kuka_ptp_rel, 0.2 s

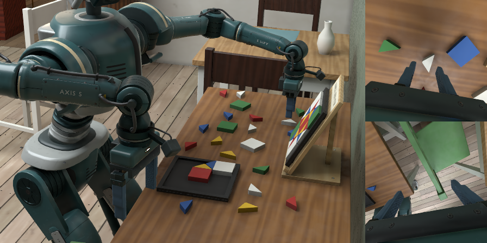R joints -14 112 16 105 110 -85 20, 386 -429 220, 0 0 -100, 0 -100 0, 110. L joints 73 74 -82 78 -93 80 10, 448 520 48, 0 1 -100, 9 -100 -1, 46. Torso joints 360. Base. Camera 857 -1276 818, -37 83 -41, 91 42 2

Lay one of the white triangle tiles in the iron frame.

R: PTP_REL {A1 -0.36, A2 -0.18, A3 -0.17, A4 0.21, A5 -0.35, A6 0.49, A7 0.12}
L: PTP_REL {A1 -0.12, A2 -0.44, A3 -1.23, A4 -0.60, A5 0.22, A6 -1.32, A7 -0.59}
L: GRIP(38.3)
SET_torso({t1 4.0})
